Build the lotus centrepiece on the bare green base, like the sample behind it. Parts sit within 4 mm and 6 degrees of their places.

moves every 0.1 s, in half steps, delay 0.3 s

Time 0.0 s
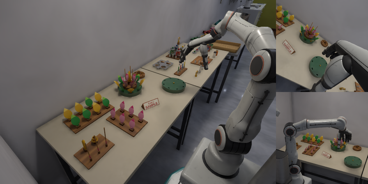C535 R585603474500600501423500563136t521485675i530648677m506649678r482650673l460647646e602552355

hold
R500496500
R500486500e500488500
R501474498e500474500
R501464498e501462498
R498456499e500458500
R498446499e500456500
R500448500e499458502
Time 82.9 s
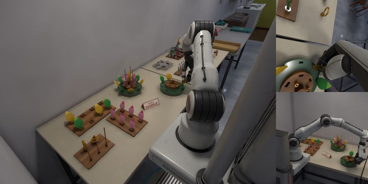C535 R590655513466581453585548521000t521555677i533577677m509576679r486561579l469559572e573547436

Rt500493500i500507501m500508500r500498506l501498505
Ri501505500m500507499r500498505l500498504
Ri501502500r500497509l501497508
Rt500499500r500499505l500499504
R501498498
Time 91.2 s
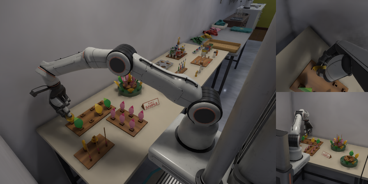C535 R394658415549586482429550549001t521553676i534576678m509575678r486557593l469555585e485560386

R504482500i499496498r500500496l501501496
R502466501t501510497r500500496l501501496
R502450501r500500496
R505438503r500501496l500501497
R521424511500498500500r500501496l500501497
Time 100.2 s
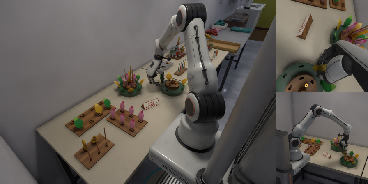C535 R539656504545588517415548478014t521548676i534584677m509584677r486558592l469555584e553529419

R468450492
R474434489
R470426480500504500500t500497500i500503500m500503500
R460428461503508499500
R448440441505514498500i500503501m500503501
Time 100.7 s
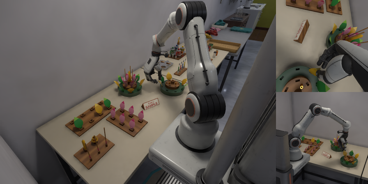C535 R533648503545588517415548478014t521548676i534584677m509584677r486557594l469555584e551526416

R435458425507518499500
R426474418509518500500
R423488414509520500500
R419496414507522499500
R416500419507520499500
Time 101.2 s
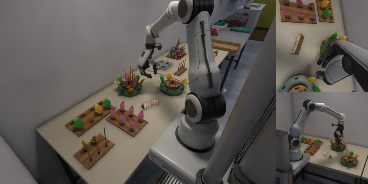C535 R521631491547587516413549488021t521545676i534587678m509587678r486557594l469555584e550517401

R408500426509520500500
R402498437509522500500
R397498446507522499500
R393500455507522499500
R388500464507520499500
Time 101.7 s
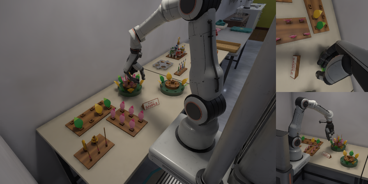C535 R498630469551585515414550509021t521545676i534587678m509588678r486557594l469555584e547512386

R385500473507520499500
R389502480508520497500
R389508482508518497500
R396518483507516499500
R407530487505514498500
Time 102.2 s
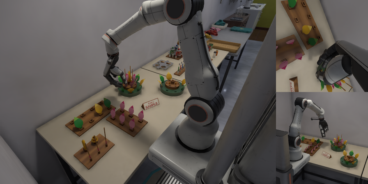C535 R469630458556583510419551529021t521545676i534587678m509588678r486557594l469555584e534516387

R423542491505512498500
R445556493504510500500
R467560494
R488552498502502501500
R499532502
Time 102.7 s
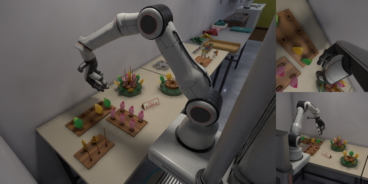C535 R442636453560580505427552545021t521545676i534587678m509588678r486557594l469555584e513529392

R504514500
hold
hold
hold
hold
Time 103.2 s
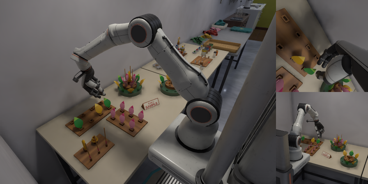C535 R437648453560579505429551547021t521545676i534587678m509588678r486557594l469555584e507535393

hold
R505498503
hold
hold
hold
R511510492
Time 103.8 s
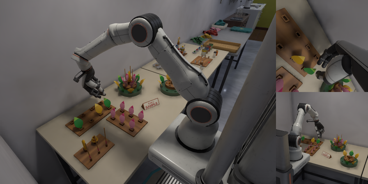C535 R437648453560580505428551547021t521545676i534587678m509588678r486557594l469555584e507534393

R519524485
R525536482
R525538482t500503501i500496500m500497500
R525534484t500505501i500494500m500494500
R521526486t500505500i500494500
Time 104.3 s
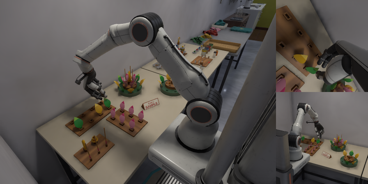C535 R440651451560580505428551547021t521545676i534587678m509588678r486557594l469555584e508534393

R513512493499500502500t500507499i500493499m500494499
R505502498t500507499i500494499m500494499
Rt500505500i500494500m500495500
Rt500504500i500496500m500496500
Rt500499500i499500500m500496500
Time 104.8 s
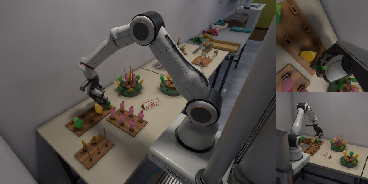C535 R444658448560580505428551547006t521552677i534579678m509580678r486557594l469555584e508533392

Rt501504498i499499499m500499499r500500499
Rt501509497i499497498m500498498r500500496l501501497
Rt501514496i499494498m500497498l501501496
Rt501512496m500496498r500500496
Rr500500496l501501496
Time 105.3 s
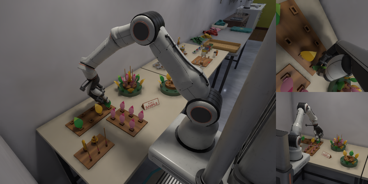C535 R444658448560580505428551547000t521555676i533576678m509576678r486557593l469555584e509533392

R503496499m499495498r500500496
R503484499r500501496l501501497
R500468500r500501496l500501497
R500452500
R504442500r500501496l500501497
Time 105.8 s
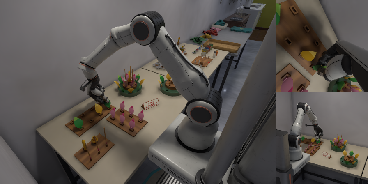C535 R444658448560580505428551547000t521557676i534576678m509576677r486557587l470557578e509533392

R510426503500502500500
R517412507500504500500r499501497l500501497
R533408511500510500500
R552412516500516500500r499502498
R576430524498522499500
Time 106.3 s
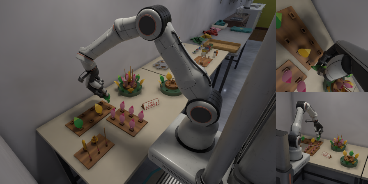C535 R445643448559581505428550548000t521556676i534576678m508576677r486559582l470559574e514528390

R592448531499526497500
R606468535501532498500
R611482538501534498500
R615492540501534498500
R616498541501534498500
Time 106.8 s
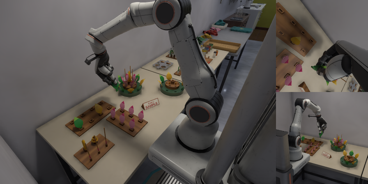C535 R463624454558581494437549560000t521556676i534576678m508576677r485560580l469559572e527519387

R615500543501534498500
R615500547501534498500
R615498552503534499500
R614500554504532497500
R611500556504532497500
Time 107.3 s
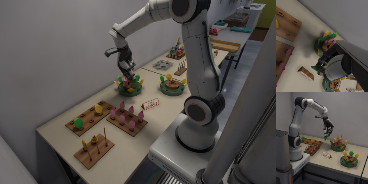C535 R495623465552582475461549578000t521556676i534576678m508576677r485560580l469559572e542513386

R609500560502534496500
R607500563501534498500
R605500567503534499500
R603500570504532497500
R601500574504532497500
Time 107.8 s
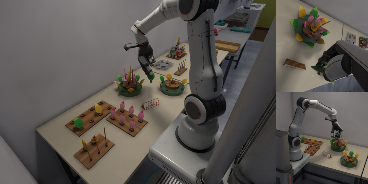C535 R521623478543582462485548587000t521556676i534576678m508576677r485560580l469559572e547513390

R598500576504532497500
R598500581504532497500
R593500581502532496500
R589502581502530496500t500510497r500501499
R588506582504530497500
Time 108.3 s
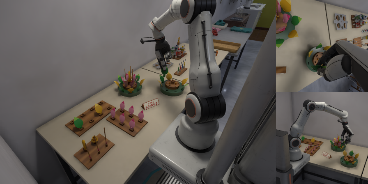C535 R549622500528583451515546587000t521556676i534576678m508576677r485560580l469559572e553520407

R585512579504528497500
R580524572504528497500
R572538565502524496500
R558554553502520496500
R547568540504516497500
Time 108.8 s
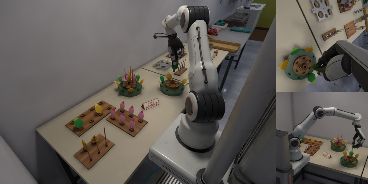C535 R569624520515583446537546581000t521556676i534575678m508576677r486561579l469559572e558532423

R530576525503510499500
R516574513503506499500
R506562506
R501544498
R499522497
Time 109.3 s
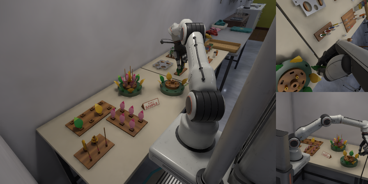C535 R581641531507583445550545574000t521556676i534575678m508576678r486561579l469559572e564550438

hold
hold
hold
hold
hold
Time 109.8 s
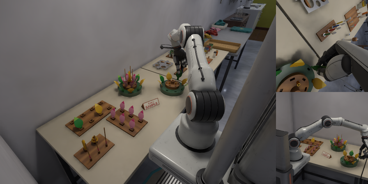C535 R582649532507583445551544574000t521556676i534575678m508576678r486561579l469559572e564554440

R498498495
hold
hold
hold
R497498496
R495498493
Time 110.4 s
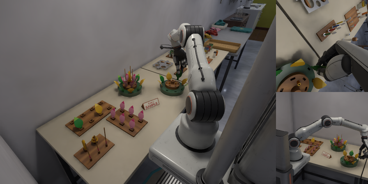C535 R582649532507584446551544574000t521556676i534575678m508576678r486561579l469559572e564553440

R493498492501500498500
R493498492
R490498493501500498500
R491498491501500498500
R491498491501500498500
R493498492501500498500
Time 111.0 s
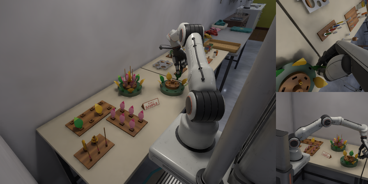C535 R580649531508584446551543574000t521556676i534575678m508576678r486561579l469559572e563552439

R497500492
R501502494
R503504495
R503506495
R505506496
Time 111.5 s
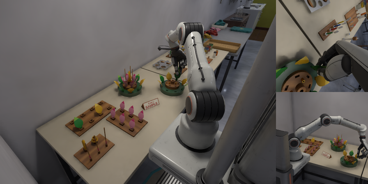C535 R578650529509584446552542575000t521556676i534575678m508576678r486561579l469559572e562549438

R505506496
R505506496
R505506496
R502506496
R499508497
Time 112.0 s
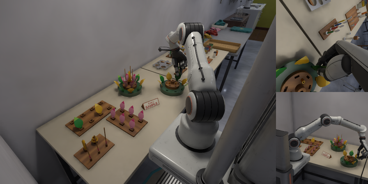C535 R579652528509584446552542575000t521556676i534575678m508576678r486561579l469559572e562550438

R496508498
R498508499
R501506498
hold
R499500497
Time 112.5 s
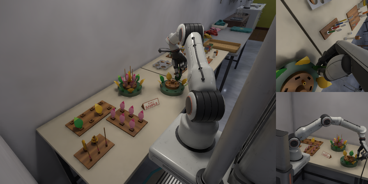C535 R579655528509584446552542575000t521556676i534575678m508576678r486561579l469559572e562551438

hold
hold
R501498498t500506499i499497499m500497499
Rt500501500i500499500m500499500
R503498499t500499500i500501500m500501500
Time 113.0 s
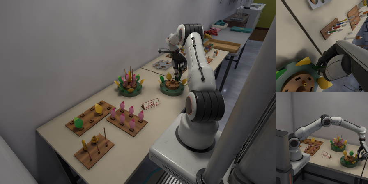C535 R579656529509584446552542575000t521556676i534575678m508576678r486561579l469559572e562551439

R503498499t500499500i500502500m500502500
Rt500498500i500503500m500503500
Rt500498500i500503500m500503500
Rt500494500i500507500m500506500r500499502l500499502
Rt501495500r500497509l501497507
Rr500499507l500498505
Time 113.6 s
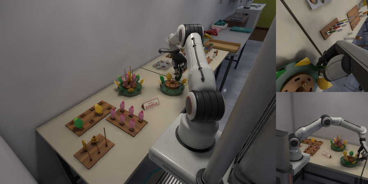C535 R580656529509584446552542575003t520554677i534578678m508579678r486561579l469559572e563552439

R500496500r500499504l502497505
R493492510r500500503l501498504
R485486519l501498504
R479480532r500500503
R474474536r500500503l501500502
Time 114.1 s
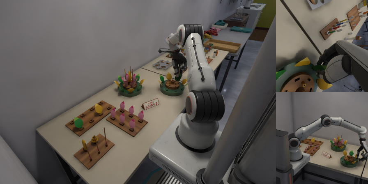C535 R580655529509584446552542575014t521549677i534584678m508584678r486559587l469556579e563552439

R476454528r500500503l501500502
R479430514500498500500t500497500i500503500m500503500r500500503
R477410492500494500500r500499502l500501502
R466408475500490500500
R449420455500484500500r500499501
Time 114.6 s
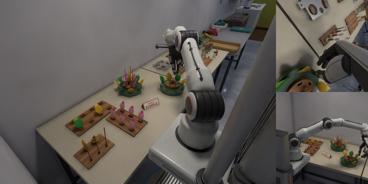C535 R574647538510584446551542575015t521548677i534585678m508584678r486558592l470554583e560560443

R435438439497478501500
R425456424497474501500
R420474417497474501500
R418488411497472501500
R416496410496472503500
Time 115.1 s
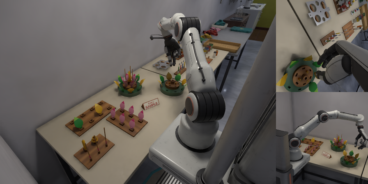C535 R561627527517584448540542581020t521546677i534587678m508587678r486557594l470555585e555543433

R413498411496472503500
R412498413496472503500
R410498414497470501500
R409498416497470501500
R408498417496472503500
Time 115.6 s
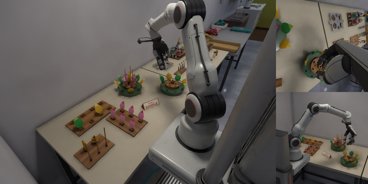C535 R539625504530583453517544588020t521546677i534587678m508587678r486557594l470555585e549525413

R405498418496472503500
R403498422496470503500
R401498425496470503500
R400498429496472503500
R399500431497470501500
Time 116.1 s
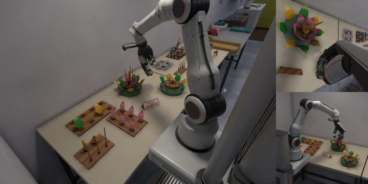C535 R515625483542582462491545589020t521546677i534587678m508587678r486557594l470555585e544517397

R397498434497470501500
R396498436495472502500
R393498441495472502500
R391500445497470501500
R389500448497470501500
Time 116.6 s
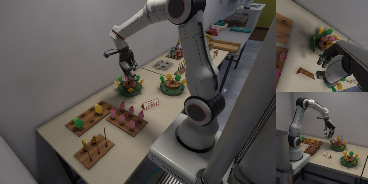C535 R488625464552581475467547582020t521546677i534587678m508587678r486557594l470555585e538515389

R388500450496470503500
R388500455496470503500
R388502455497470501500
R395510456497472501500
R403522458497474501500
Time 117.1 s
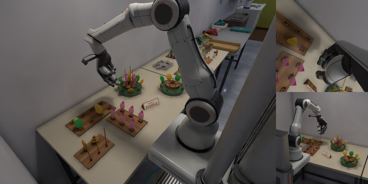C535 R459625450558580489445549568020t521546677i534587678m508587678r486557594l470555585e526519387

R413540463496478503500
R427556471498482504500
R449568480499486502500
R470570489499492502500
R488562498
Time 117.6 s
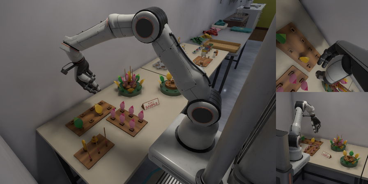C535 R431633439560580503430551550020t521546677i534587678m508587678r486557594l470555585e507531386

R496544503500500504500
R501524503
hold
hold
hold
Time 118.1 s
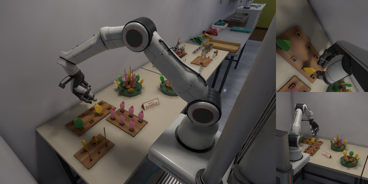C535 R426647437560580505428551547020t521546677i534587678m508587678r486557594l470555585e502537387

R504498502
hold
R505498503
R507498504
R505498503
hold
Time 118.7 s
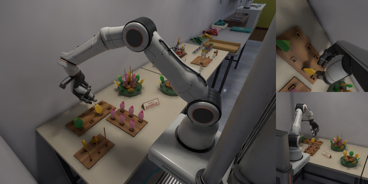C535 R426647437559580505428551548020t521546677i534587678m508587678r486557594l470555585e502537388

hold
R504500500
R510512494
R518524487500498500500
R525534482
R528536481500500500500t500503500i500497500m500497500
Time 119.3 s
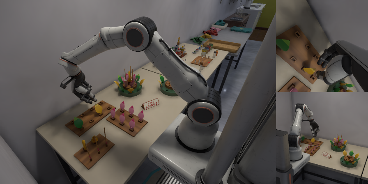C535 R427648438559580505428551548020t521546677i534587678m508587678r486557594l470555585e502536388

R525534484t500505500i500495500m500495500
R518526487t500505500m500495500
R511514492t500505500i500495500m500495500
R505502498t500504500i500495500m500495500
Rt500504500i500495500m500495500
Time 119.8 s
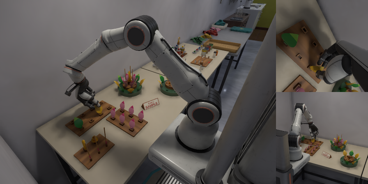C535 R432656434560580505428551547016t521548677i534585678m508585678r486557594l470555585e503535386

Rt500504500i500495500m500495500
Rt500504500i500495500m500495500
Rt500500499i500497500m500499500
R503498499t500505498i499498499m500498498r500500499l500500499
Rt501510496i499497498m500497497r500500496l501500496
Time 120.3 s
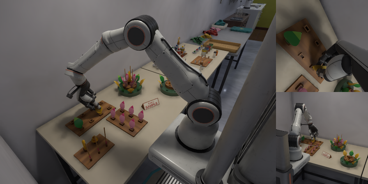C535 R433658433560580505428551547001t521554677i534577678m509577678r486557594l470555585e503535386

Rt501513496i499496498m500495497
Rr500500496l501501496
Rr500500496l501501496
Ri498495498r500500496
Rt501510497r500501496l501501497
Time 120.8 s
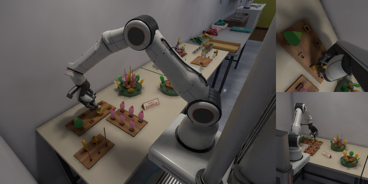C535 R433658433560580505428551547000t522556676i534576678m509576677r486557591l470555582e503535386

R501498498r500501496l500501497
hold
Rr499501496l500501497
hold
Rr499501497l500501497
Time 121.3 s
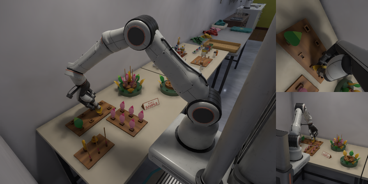C535 R433658432560580505428551547000t521556676i533576678m509576677r486558585l470557577e503535386

R502490501
R502476501r500502498l500501498
R502458501
R504444500
R512430504500506500500
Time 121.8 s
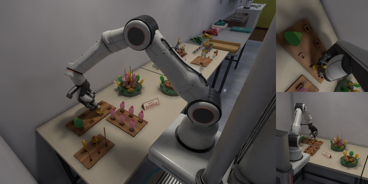C535 R433658432560580505428551547000t521556676i533576678m509576677r486558580l469559573e503535386

R524418510500518500500
R543420521500534500500
R564438529500550500500
R577462534500562500500
R583480535499566497500
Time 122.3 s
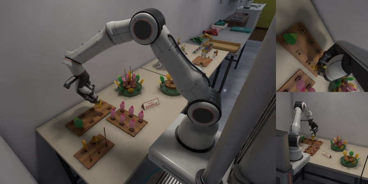C535 R435642433559581502430550551000t521556676i533576678m509576677r486560579l469559572e510529384

R588492535499566497500
R590498536501568498500
R590498536502568496500
R591500534502568496500
R590500531502566496500
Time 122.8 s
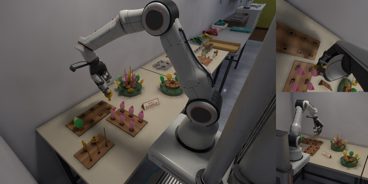C535 R456633441548581468471550582000t521556676i533576678m509576677r486560579l469559572e522522388

R591500532501566498500
R591500532501566498500
R593500529500566496500
R592500528500566496500
R592500528502568496500
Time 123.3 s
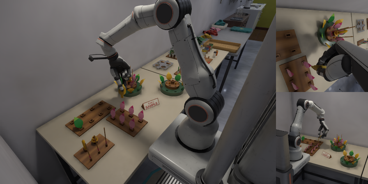C535 R476633448524582447520549585000t521556676i533576678m509576677r486560579l469559572e530519392

R592500526502566496500
R592498523500564496500
R592500523499566497500
R590500523499566497500
R589500520500566496500
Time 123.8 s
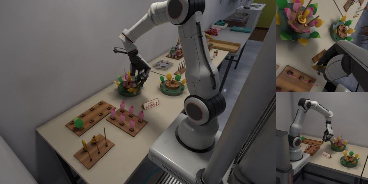C535 R498633456489582444566548557000t521556676i533576678m509576677r486560579l469559572e540517394

R588498522500566496500
R586498521499566497500
R585500518499566497500
R584500517499564497500
R584500517499564497500
